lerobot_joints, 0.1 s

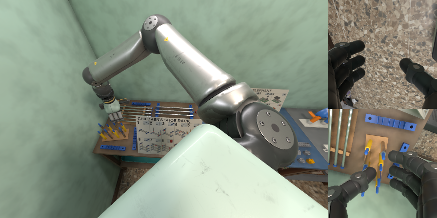R joints 107 13 -127 84 -58 20 4, 580 -92 1056, -1 1 -100, -93 37 1, 17, tips 0 -18 142, 23 17 145, 0 17 145, -23 17 145. L joints -7 12 -124 27 -12 -22 -107, -193 316 524, -32 25 -91, 50 -77 -39, 50, tips 0 34 145, 23 -33 147, 0 -33 147, -23 -33 147. Torso joints 894. Base. Head -41 52. Camera 110 -50 1615, 46 -41 -78, -66 -75 0
{"right_j1.pos": 107.1, "right_j2.pos": 12.7, "right_j3.pos": -127.4, "right_j4.pos": 84.5, "right_j5.pos": -57.5, "right_j6.pos": 20.3, "right_j7.pos": 3.9, "right_grip.pos": 14, "right_thumb_x.pos": 0.0, "right_thumb_y.pos": -17.8, "right_thumb_z.pos": 142.5, "right_index_x.pos": 23.0, "right_index_y.pos": 17.0, "right_index_z.pos": 145.4, "right_middle_x.pos": 0.0, "right_middle_y.pos": 17.1, "right_middle_z.pos": 145.4, "right_ring_x.pos": -23.0, "right_ring_y.pos": 17.1, "right_ring_z.pos": 145.4, "left_j1.pos": -7.0, "left_j2.pos": 12.3, "left_j3.pos": -123.9, "left_j4.pos": 26.8, "left_j5.pos": -12.4, "left_j6.pos": -21.7, "left_j7.pos": -106.9, "left_grip.pos": 40, "left_thumb_x.pos": 0.0, "left_thumb_y.pos": 34.5, "left_thumb_z.pos": 144.8, "left_index_x.pos": 23.0, "left_index_y.pos": -33.1, "left_index_z.pos": 146.6, "left_middle_x.pos": 0.0, "left_middle_y.pos": -33.1, "left_middle_z.pos": 146.6, "left_ring_x.pos": -23.0, "left_ring_y.pos": -33.1, "left_ring_z.pos": 146.6, "t1.pos": 894.4, "forward.pos": 0.0, "left.pos": 0.0, "turn_left.pos": 0.0, "pan.pos": -41.4, "tilt.pos": 51.6}

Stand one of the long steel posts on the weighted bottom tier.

{"right_j1.pos": 104.0, "right_j2.pos": 11.5, "right_j3.pos": -127.5, "right_j4.pos": 82.4, "right_j5.pos": -56.2, "right_j6.pos": 18.4, "right_j7.pos": -1.8, "right_grip.pos": 22, "right_thumb_x.pos": 0.0, "right_thumb_y.pos": -24.3, "right_thumb_z.pos": 144.7, "right_index_x.pos": 23.0, "right_index_y.pos": 21.9, "right_index_z.pos": 146.3, "right_middle_x.pos": 0.0, "right_middle_y.pos": 21.9, "right_middle_z.pos": 146.3, "right_ring_x.pos": -23.0, "right_ring_y.pos": 21.9, "right_ring_z.pos": 146.3, "left_j1.pos": -7.0, "left_j2.pos": 12.3, "left_j3.pos": -123.9, "left_j4.pos": 26.8, "left_j5.pos": -12.4, "left_j6.pos": -21.7, "left_j7.pos": -106.8, "left_grip.pos": 40, "left_thumb_x.pos": 0.0, "left_thumb_y.pos": 34.8, "left_thumb_z.pos": 144.9, "left_index_x.pos": 23.0, "left_index_y.pos": -33.3, "left_index_z.pos": 146.7, "left_middle_x.pos": 0.0, "left_middle_y.pos": -33.3, "left_middle_z.pos": 146.7, "left_ring_x.pos": -23.0, "left_ring_y.pos": -33.3, "left_ring_z.pos": 146.7, "t1.pos": 894.4, "forward.pos": 0.0, "left.pos": 0.0, "turn_left.pos": 0.0, "pan.pos": -41.3, "tilt.pos": 51.6}
